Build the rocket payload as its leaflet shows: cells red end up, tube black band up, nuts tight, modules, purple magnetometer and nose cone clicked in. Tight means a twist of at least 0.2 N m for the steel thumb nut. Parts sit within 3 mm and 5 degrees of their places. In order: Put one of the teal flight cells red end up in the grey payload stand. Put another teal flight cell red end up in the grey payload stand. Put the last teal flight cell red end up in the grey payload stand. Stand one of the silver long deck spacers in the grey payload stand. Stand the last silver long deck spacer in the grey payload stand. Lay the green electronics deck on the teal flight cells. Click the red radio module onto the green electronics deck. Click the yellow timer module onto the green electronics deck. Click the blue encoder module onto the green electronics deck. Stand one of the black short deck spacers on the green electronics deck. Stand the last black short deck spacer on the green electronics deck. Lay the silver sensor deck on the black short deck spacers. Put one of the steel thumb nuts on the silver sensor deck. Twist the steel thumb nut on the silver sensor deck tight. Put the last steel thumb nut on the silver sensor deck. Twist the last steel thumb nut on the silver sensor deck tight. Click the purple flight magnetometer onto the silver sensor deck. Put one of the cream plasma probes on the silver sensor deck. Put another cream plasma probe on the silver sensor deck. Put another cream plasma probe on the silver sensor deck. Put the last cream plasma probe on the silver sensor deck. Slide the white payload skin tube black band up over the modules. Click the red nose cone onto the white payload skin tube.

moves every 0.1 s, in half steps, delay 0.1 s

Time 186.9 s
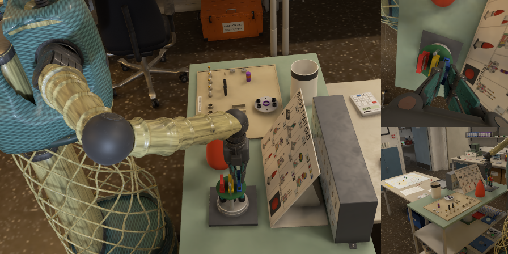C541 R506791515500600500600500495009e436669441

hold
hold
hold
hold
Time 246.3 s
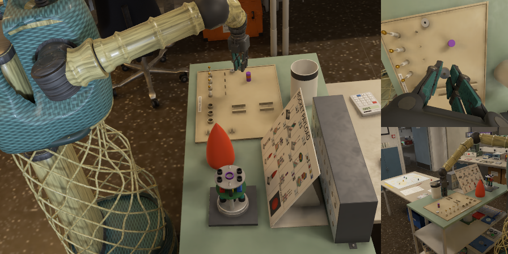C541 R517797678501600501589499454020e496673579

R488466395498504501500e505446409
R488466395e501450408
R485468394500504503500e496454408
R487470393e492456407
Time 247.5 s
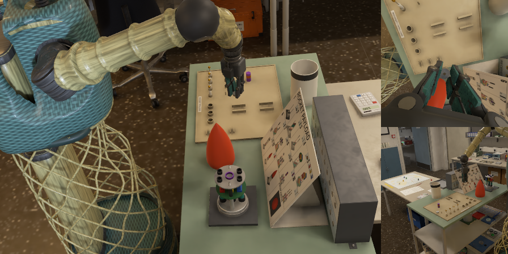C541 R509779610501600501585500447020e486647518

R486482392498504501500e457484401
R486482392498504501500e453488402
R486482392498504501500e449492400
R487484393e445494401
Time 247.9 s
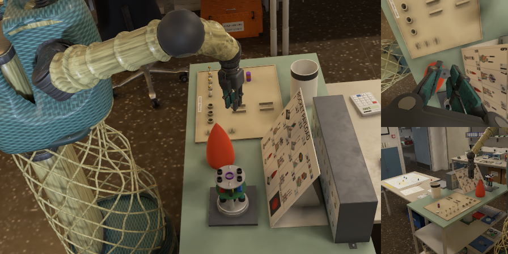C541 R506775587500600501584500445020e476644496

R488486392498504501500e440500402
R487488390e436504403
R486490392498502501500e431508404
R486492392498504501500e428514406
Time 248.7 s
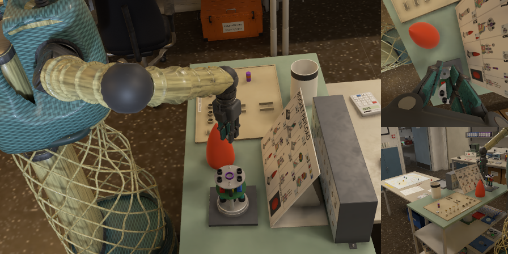C541 R501773540500600501581500442020e445651454

R489526412e439540439
R492534435498502501500
R496534462
R499526486
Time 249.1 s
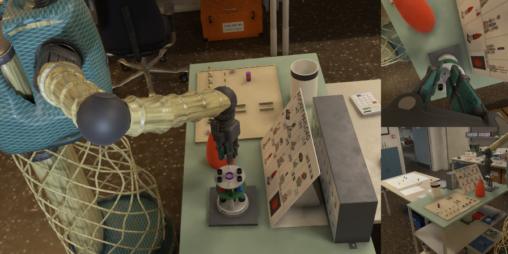C541 R499779525500600501580501440020e435659444

R500516497499500498500
R498508501
hold
R500500500
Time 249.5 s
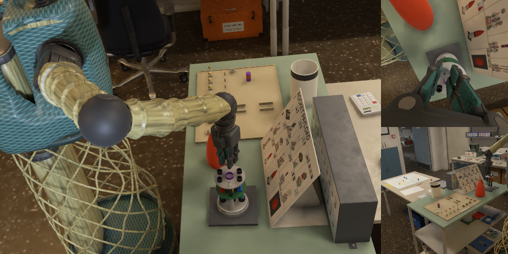C541 R499781525500600500580500440020e436659445

hold
hold
hold
hold
R497500502
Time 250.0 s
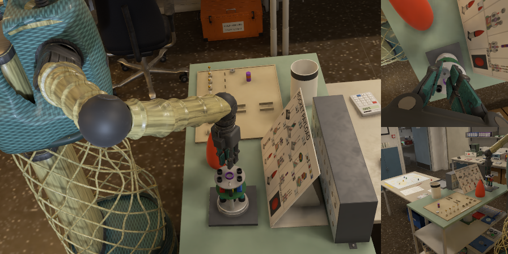C541 R499781525500600500580500440020e436659445

R498500504
hold
hold
R498498501
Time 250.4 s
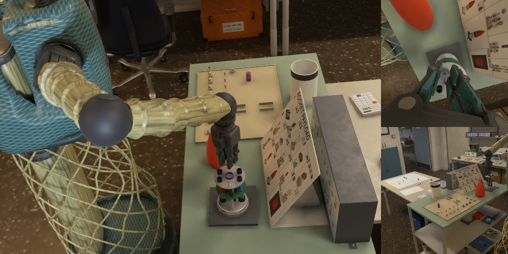C541 R499781525500600500580500440020e436659445

hold
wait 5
R501502502
R501504502
R501506502
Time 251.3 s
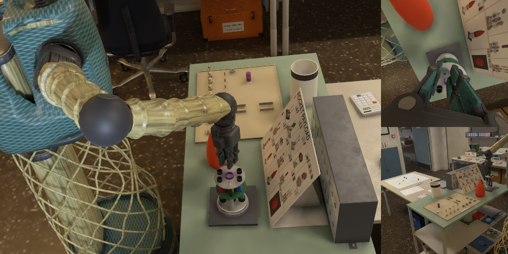C541 R499782525500600500580500440020e437659445

R500508503
R498508501
R498508501
R498510501
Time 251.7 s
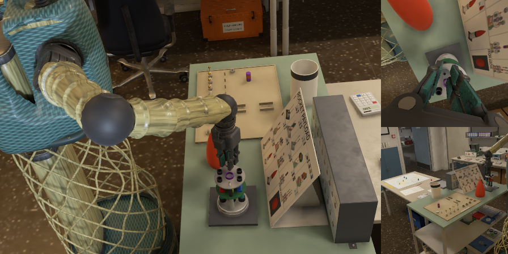C541 R499784525500600500580500440020e438659446

R498508501
R498508501
R498506501
R498498501500500500500
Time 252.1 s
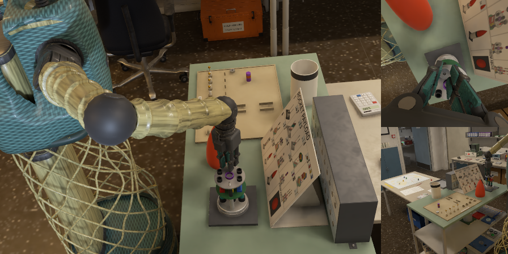C541 R499785525500600500580500440020e439660446

hold
hold
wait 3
R497498500500500500510
R497498500498500501508
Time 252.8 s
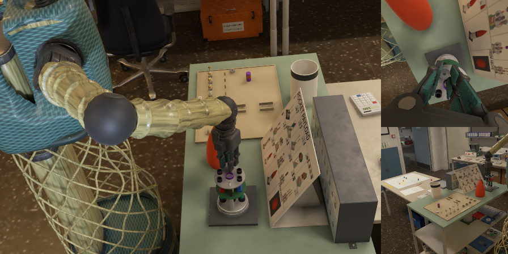C541 R499785525501600500580500440020e438660446

hold
hold
hold
hold
R498492501
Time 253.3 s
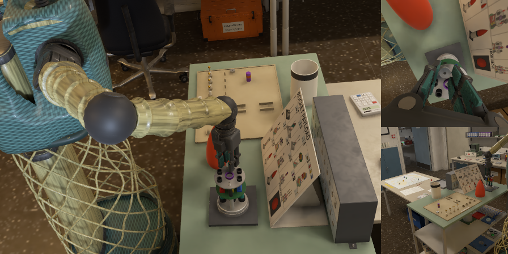C541 R499785525500600500580500440028e439659446

R498484501
R500486503
hold
hold
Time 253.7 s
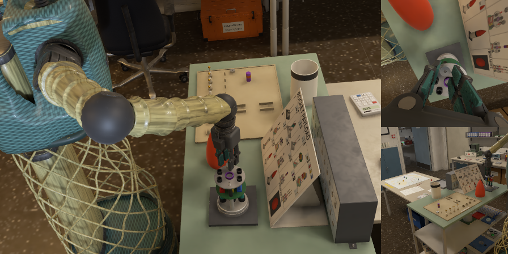C541 R499783525500600500580500440028e438658446

R500500500
hold
hold
R500498503500458500484e498504497
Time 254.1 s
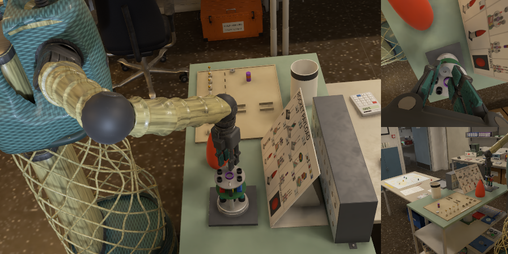C541 R499783525500600500580500440028e438658446

R500500503500416500500
R500500500500400500500e498504497
R500498500500400500500
R498498501501398502500e499508496
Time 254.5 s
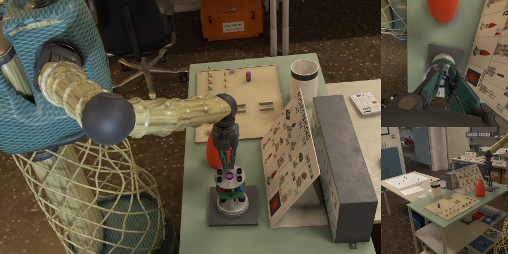C541 R499783525500600500600500504012e437659446

R500498503500398500500
R498500501500398500500e498504497
R498500501500398500500
R500500500500398500500e498506497
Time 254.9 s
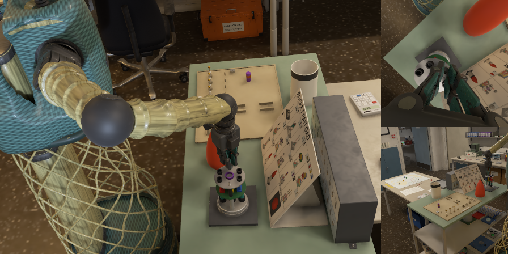C541 R499783525500600500569500572012e437660445

R501498502500400500500
R498500501501400502500e498504497
R498498501501398502500
R498500501500398500500e499508496
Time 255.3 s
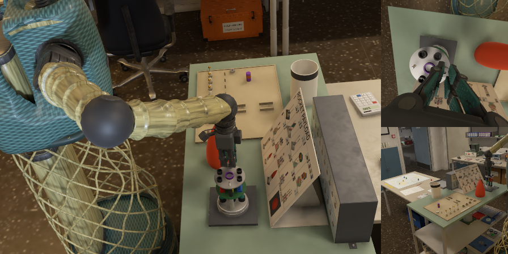C541 R499783525500600500501500600012e437660445

R501498502500398500500
R500500500500414500500e499504498
R501500502500454500500
hold
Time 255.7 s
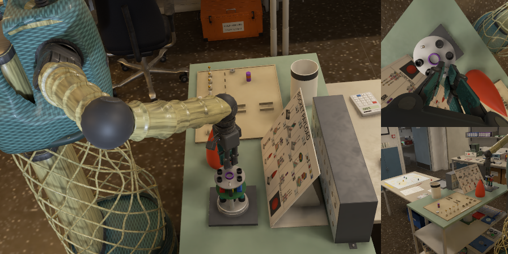C541 R499783525500600500446500584012e437661445

R498498501
R498498501500500500500
hold
hold
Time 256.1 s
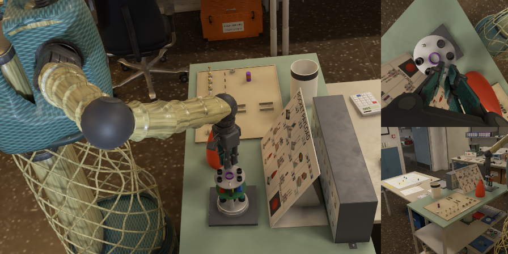C541 R499783525500600500445500584012e437661445

hold
hold
R498500501
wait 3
R500508503
R500516503500508500500
R500512503500542500500
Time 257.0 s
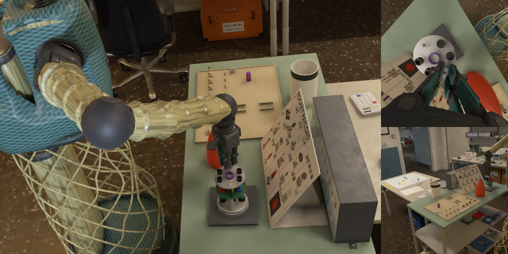C541 R499784526500600500446500584012e438661445

R498506501500580500500e502504499
R500506500500598500500
R500508500500602500500e502504499
R500508500500604500500e502508499
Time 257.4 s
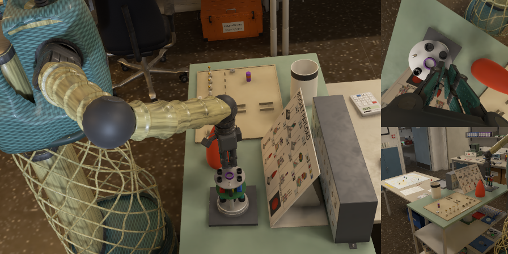C541 R499784526500600500500500600012e438661445

R499508498500604500500e500504500
R499508498500602500500e501500502
R499508498500602500500e503502500
R499508498500604500500e503500500
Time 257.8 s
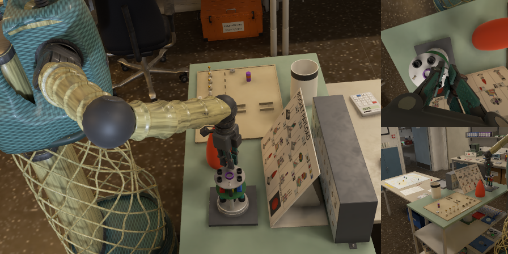C541 R499785526501600500569500572012e438661445

R499508498501602502500e502498503
R499508498500602503500e503504500
R497508500498604501500e503502500
R496508498500602500500e502498503
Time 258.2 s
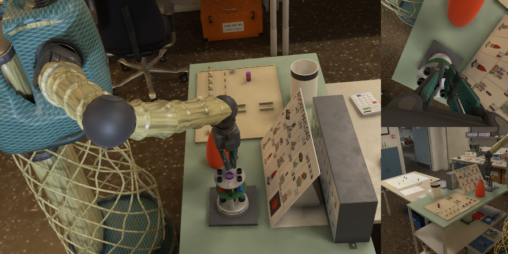C541 R499785526500600500600500504012e438661445

R496508498500602500500e501500502
R496508498498604501500e504502502
R496508498498604501500e504502502
R497508500498602501500e504498502
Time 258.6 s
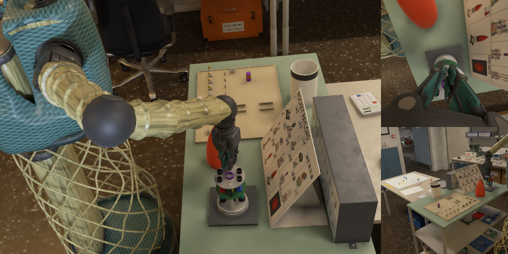C541 R499785526501600500575500434012e438661446

R497508500501602502500e504500502
R497508500501602502500e504500502
R496508498498604501500e504500502
R497508500498604501500e504500502
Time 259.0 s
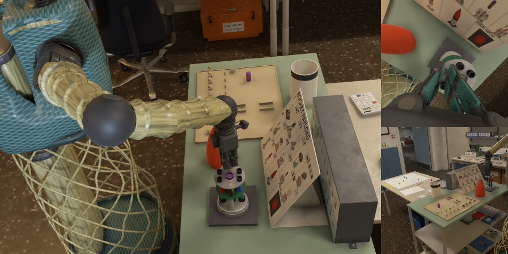C541 R499785525501600500509500400012e438660446

R497508500500602500500e504502502
R497508500501602502500e504502502
R497508500501604502500e504498505
R497508500498604501500e505500503
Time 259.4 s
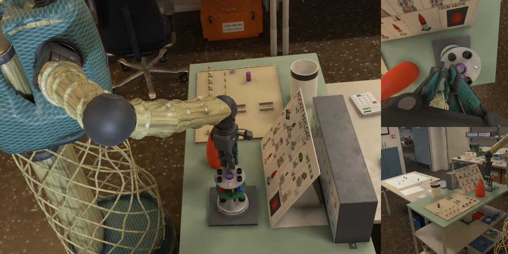C541 R499785525500600501438501422012e438660446

R496508501498602501500e504500502
R497508500500602500500e504502502
R497508500500602500500e502498503
R497508500501584502500e502498503
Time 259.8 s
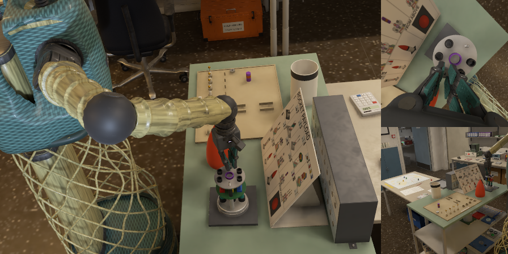C541 R499785525501600500401501486012e439659446

R497508500501544502500e501500502
Re503504500
hold
hold
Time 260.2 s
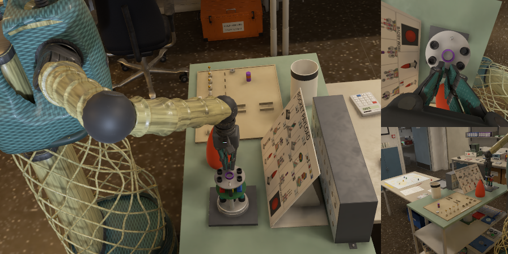C541 R499785525500600500401500514012e438659446

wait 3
R497500502
R497492502498494501500
R498492501500460500500e496498498
R498494501500420500500e496506495
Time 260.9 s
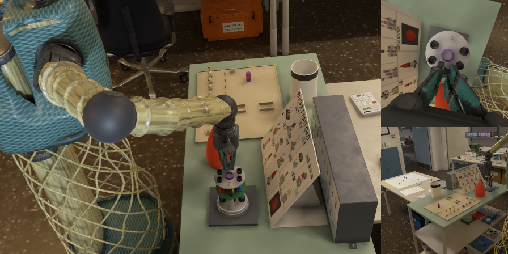C541 R499784525500600500400500502012e438658446

R498498501500402500500
R500500500500400500500e499502498
R501500502500398500500e498504497
R500500503500398500500e500506497
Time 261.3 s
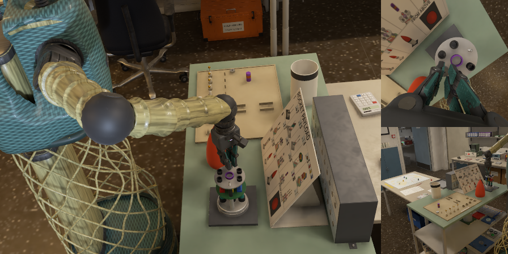C541 R499784525500600500425500434012e438659446

R498500501500398500500e500506497
R500500500500398500500
R500500500500398500500e499504498
R500498503500398500500
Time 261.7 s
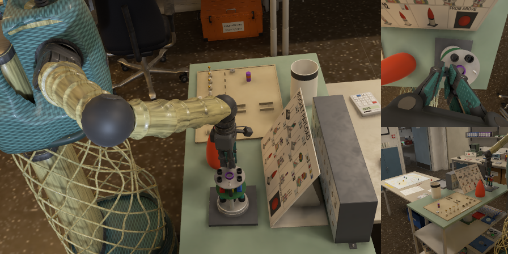C541 R499784525500600500492500400012e437660445

R498498501500400500500e499504498
R501498502500400500500e498506497
R500500500500398500500
R498500501500398500500e500502500
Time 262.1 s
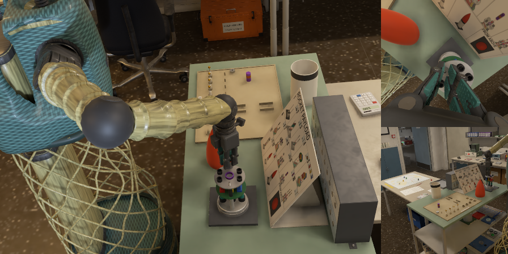C541 R499784525500600500563500422012e437661445

R500498503500398500500e500504497
R498500501500398500500
R500500500500400500500e499502498
R498500501500398500500
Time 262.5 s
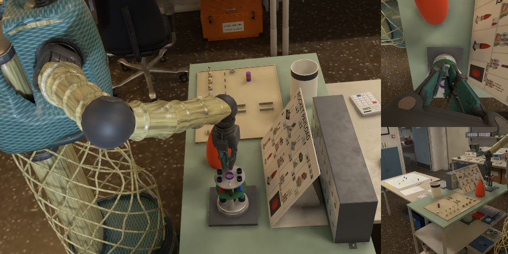C541 R499784525500600500599500487012e437661445

R498498501500398500500e499504498
R500498503500398500500
R500500503500400500500e500506497
R498500501500398500500
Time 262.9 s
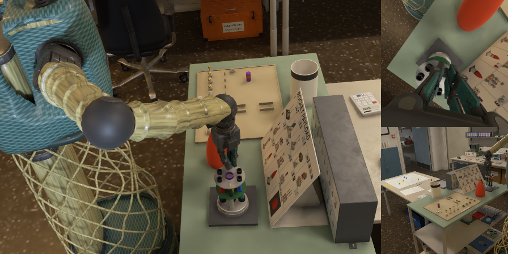C541 R499784526500600500581500559012e437661445

R498500501500398500500e498504497
R500498500500398500500
R498500501500398500500e498504497
R500498503501398502500
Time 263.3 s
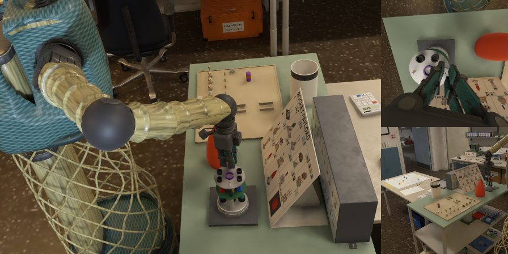C541 R499784525500600500518500598012e437662444

R500500503501400502500e499502498
R501500502500400500500
R498504501500418500500e500508497
R498510501500456500500
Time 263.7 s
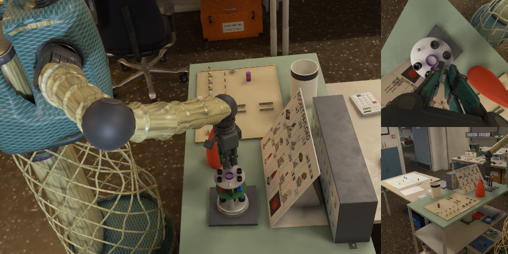C541 R499784526500600500450500587012e437662444

R498514501500506500500
R500510500500558500500
R500510500500592500500e503504500
R500510500500604500500e502506499
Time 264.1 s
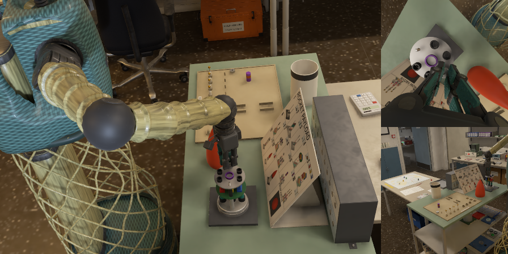C541 R499785526500600500479500598012e438662445

R499510498500604500500e502506499
R499510498501604502500e503506500
R499510498501604502500e501500502
R499510498500604500500e502500503
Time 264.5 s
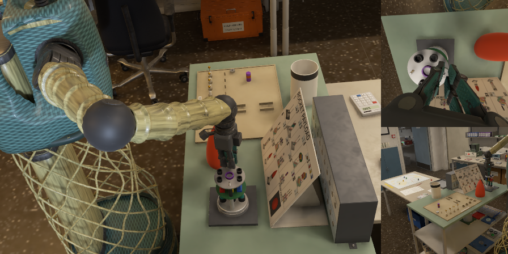C541 R499785526500600500552500585012e438662445

R499510498498604501500e503502500
R499510498500604500500e503504500
R498510497500604500500e502504499
R496510498501604502500e503504500
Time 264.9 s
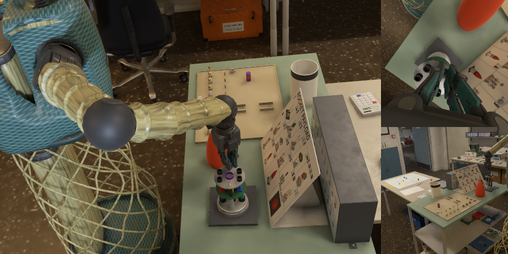C541 R499785526501600500597499526011e438663445

R496510498501604502500e503504500
R496510498498606501500e503504500
R496510498498604501500e504502502
R496510498498604501500e504502502
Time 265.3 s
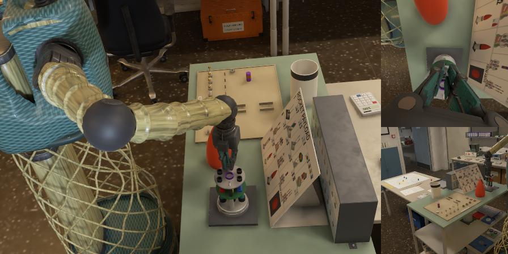C541 R499785526501600500588500452012e438663444

R496510498500604500500e504504502
R496510498500604500500e501500502
R496510498501604502500e502500503
R496510501500606503500e506506501
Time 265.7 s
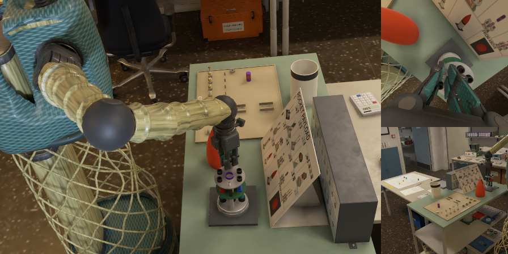C541 R499785525501600500530500405012e437662445

R496510501500604503500e507504502
R496510501500604500500e504500502
R496510501500604500500e503504500
R496510501501604502500e504506502
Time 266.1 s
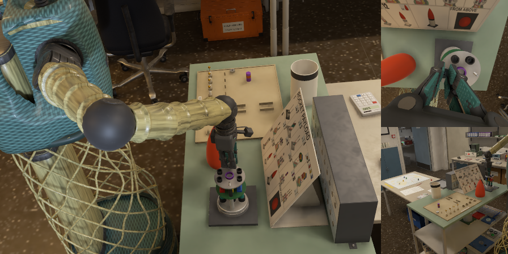C541 R499785525501600500456500410012e438662445

R496510501501604502500e502500503
R496510501501604502500e502500503
R494510502501604502500e503504500
R495510504500604500500e504506499
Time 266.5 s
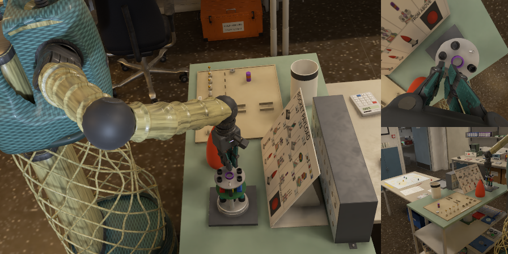C541 R499785525500600500406500465012e438662445

R495510504500602500500e504504502
R497510502501570502500e504504502
R497510502501530502500e503504500
Re504504502
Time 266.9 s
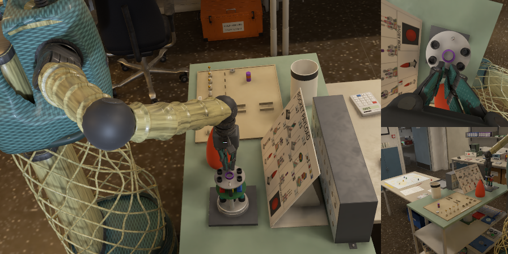C541 R499785525500600500401500514012e438662445

hold
hold
R497504502
R497496502500500500500
R497492502500468500500e496500498
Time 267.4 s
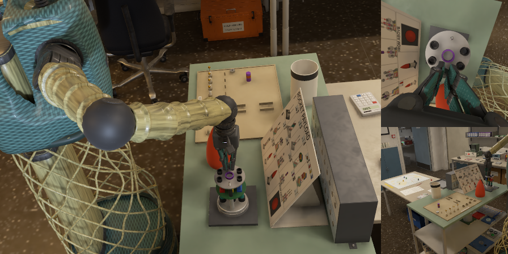C541 R499785525500600500401500514012e437662445

R498494501500426500500e498504497
R498498501500404500500
R500500500501400502500e500502500
R501500502501400502500
